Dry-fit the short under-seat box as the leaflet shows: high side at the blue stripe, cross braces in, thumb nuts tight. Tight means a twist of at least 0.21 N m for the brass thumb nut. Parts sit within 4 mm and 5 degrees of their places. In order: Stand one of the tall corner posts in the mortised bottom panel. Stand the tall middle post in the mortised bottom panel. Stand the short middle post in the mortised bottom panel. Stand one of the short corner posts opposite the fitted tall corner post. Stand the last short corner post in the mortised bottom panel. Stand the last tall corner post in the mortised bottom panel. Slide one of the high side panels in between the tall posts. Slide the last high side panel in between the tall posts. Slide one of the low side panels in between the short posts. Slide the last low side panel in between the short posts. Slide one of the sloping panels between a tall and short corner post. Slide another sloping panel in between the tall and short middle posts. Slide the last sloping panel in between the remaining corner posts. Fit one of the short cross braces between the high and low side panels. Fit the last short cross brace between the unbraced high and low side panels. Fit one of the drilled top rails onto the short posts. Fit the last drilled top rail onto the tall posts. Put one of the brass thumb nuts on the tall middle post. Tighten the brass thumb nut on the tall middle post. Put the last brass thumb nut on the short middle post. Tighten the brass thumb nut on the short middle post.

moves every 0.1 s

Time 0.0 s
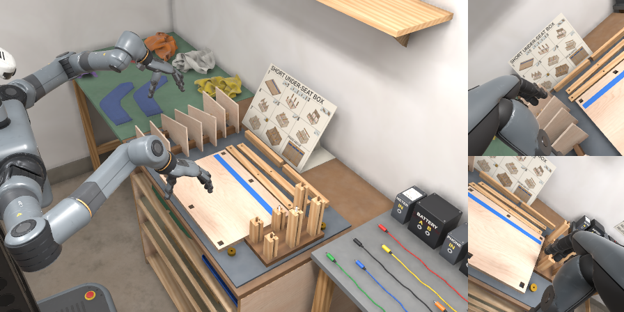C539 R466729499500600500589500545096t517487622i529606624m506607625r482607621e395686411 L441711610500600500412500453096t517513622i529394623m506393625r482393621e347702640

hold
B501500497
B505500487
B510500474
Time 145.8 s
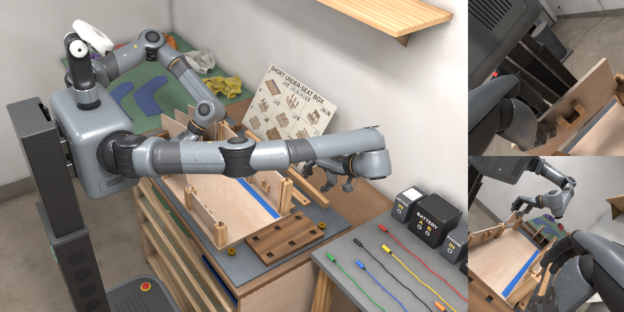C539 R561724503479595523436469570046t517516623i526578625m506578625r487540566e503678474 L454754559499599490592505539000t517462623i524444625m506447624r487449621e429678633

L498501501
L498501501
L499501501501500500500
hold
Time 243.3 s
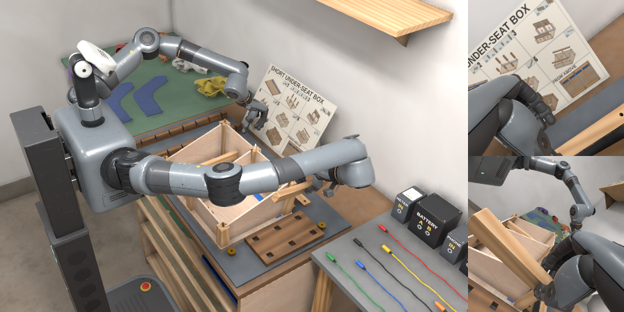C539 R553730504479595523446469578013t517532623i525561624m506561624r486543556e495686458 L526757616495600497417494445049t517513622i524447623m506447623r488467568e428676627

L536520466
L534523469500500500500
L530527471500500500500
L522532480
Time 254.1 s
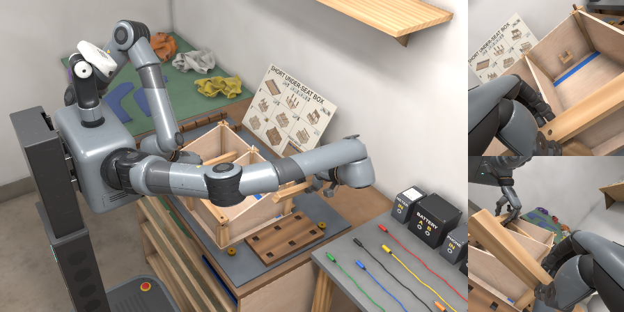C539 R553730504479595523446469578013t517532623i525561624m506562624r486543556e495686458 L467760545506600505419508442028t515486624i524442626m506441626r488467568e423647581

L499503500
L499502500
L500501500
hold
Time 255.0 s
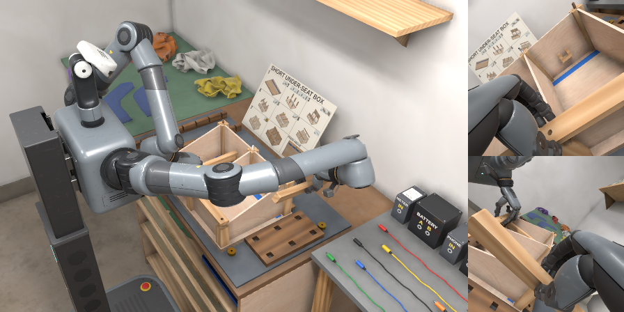C539 R553730504479595523446469578013t517532623i525561624m506562624r486543556e495686458 L467761545506600505419508442028t515486624i524442626m506441626r488467568e425648582

Le511512515
L500500501500499499500e509510511
L499501500e507509508
L499502500e504506503
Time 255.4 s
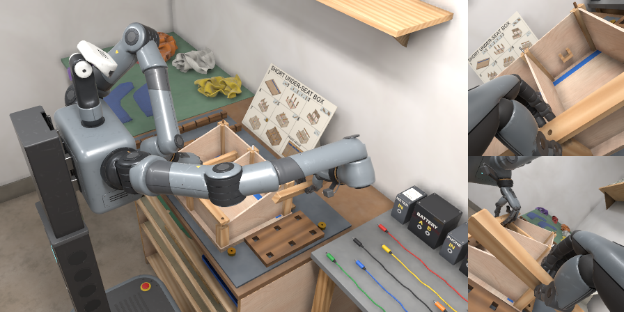C539 R553730504479595523446469578013t517532623i525561624m506562624r486543556e495686458 L467762545507600505419509441028t515486624i524442626m506441626r488467568e429652587

L500503500
L500503500
L499503500
L499504500
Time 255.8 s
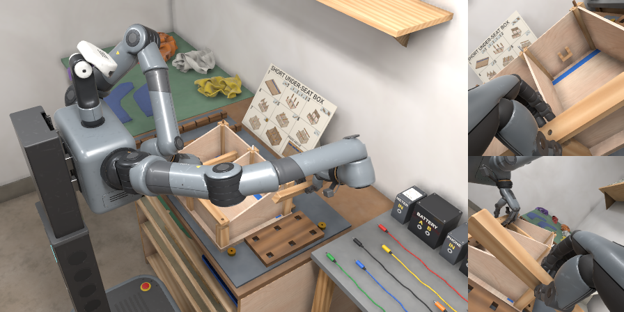C539 R553730504479595523446469578013t517532623i525561624m506562624r486543556e495686458 L467763545507600505419509441028t515486624i524442626m506441626r488467568e429653587

L500505500
L500504500
L500504500
L499504500
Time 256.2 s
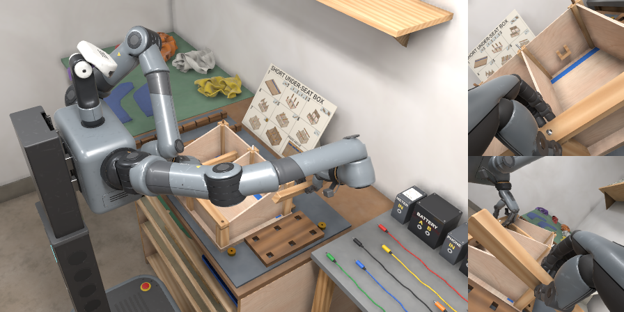C539 R553730504479595523446469578013t517532623i525561624m506562624r486543556e495686458 L467765545507600505419509442028t515486624i524442626m506441626r488467568e430654586

L499504500
hold
hold
hold
L500498500
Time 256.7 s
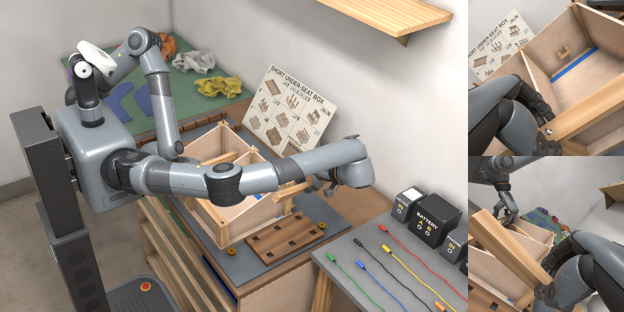C539 R553730504479595523446469578013t517532623i525561624m506562624r486543556e495686458 L467766545507600505419509441028t515486624i524442626m506441626r488467568e431655585

L500496500
L500494500
L499493501
L499492501
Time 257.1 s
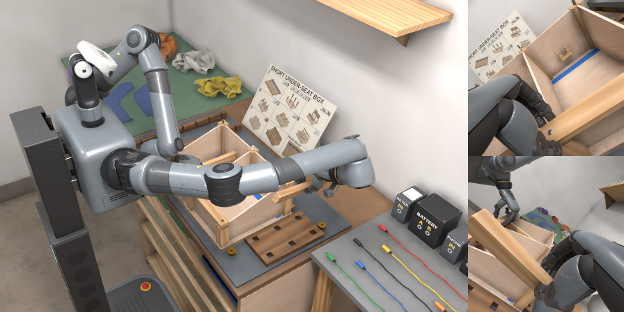C539 R553730504479595523446469578013t517532623i525561624m506562624r486543556e495686458 L467763546507600505419509441028t515486624i524442626m506441626r488467568e430654587

L500492500
L500491499
L500490500
L500489500
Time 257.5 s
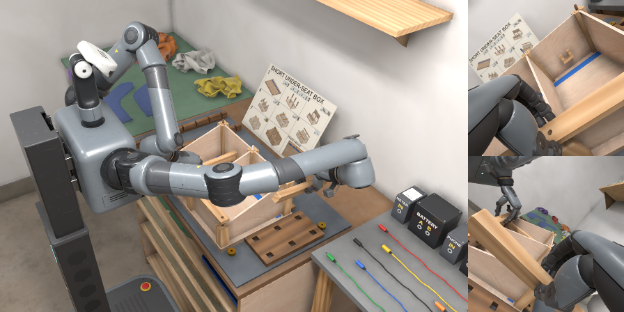C539 R553730504479595523446469578013t517532623i525561624m506562624r486543556e495686458 L467759545507600505419509441028t515486624i524442626m506441626r488467568e428652588

L500489500
L500492500
hold
hold
hold
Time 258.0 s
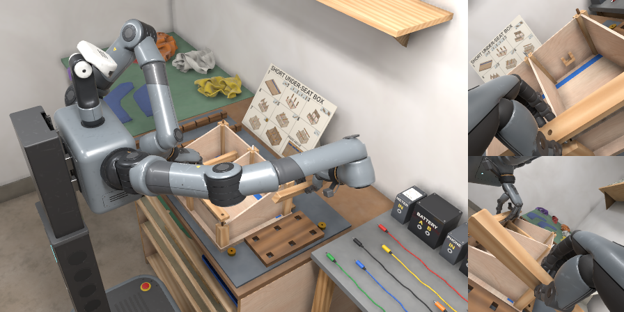C539 R553730504479595523446469578013t517532623i525561624m506562624r486543556e495686458 L467757545507600505419509442028t515486624i524442626m506441626r488467568e426651590

R497500502500500499500 L499499504
R493500506499500498500 L498498509
R485500510498501496500e488498481 L496497517
R478501515497501494500 L494496524
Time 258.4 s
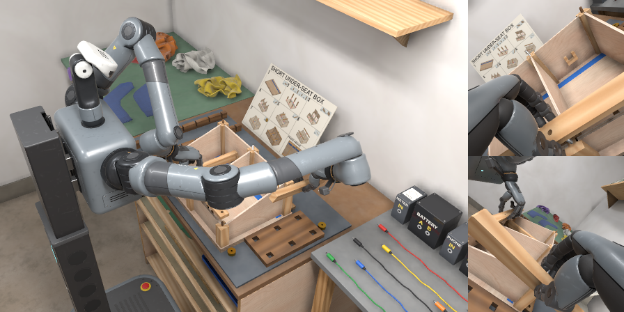C539 R550730506482596522445472579013t517532623i525561624m506562624r486543556e493685453 L467756549507600505419509442028t515486624i524442626m506441626r488467568e425650593

R471502520496501491500 L492495533
R465503525495501489500 L491494539
R458504530494502487500 L491493545e471492535
R454504533494502486500 L491492548e465493537
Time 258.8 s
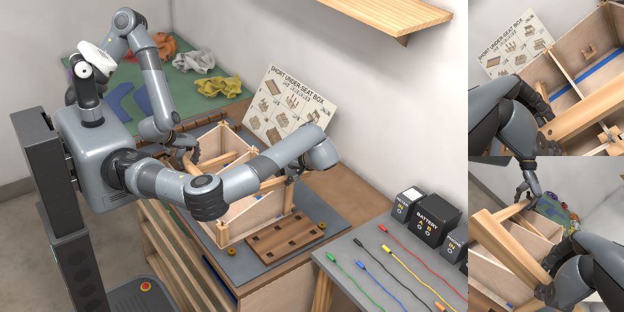C539 R537732516498599514444487582013t517532623i525561624m506562624r486543556e482683442 L463754565507600505419509442028t515486624i524442626m506441626r488467568e416647607

R452505534494501486500 L490491549e460497539
R451506534494501485500m500482490 L490492549e456501539
R453507533494502485500 L491493546
R454511532494502486500 L492493542
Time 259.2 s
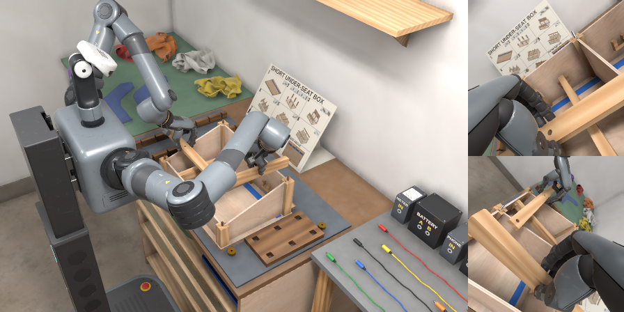C539 R517735530521598504445508583013t517532623i525561624m506562624r486543556e475682436 L459751586507600505419509442028t515486624i524442626m506441626r488467568e397647624

R459519529494501488500 L493494535
R467525524496500490500 L495495527
R480523514498500495500e506496507 L498497515
R492517505e501491505 L500499506
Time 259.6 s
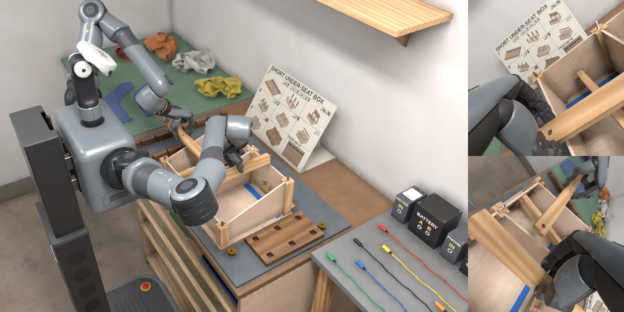C539 R504744541534594497448522583013t517532623i525561624m506562624r486543556e478681439 L457749598507600505419509442028t515486624i524442626m506441626r488467568e383651633

R498512501e499489504 L500500502
R498512500e499489504 L499499502
R498511500500500499500e498488504 L499499502
R498511501e499487506 L499499502
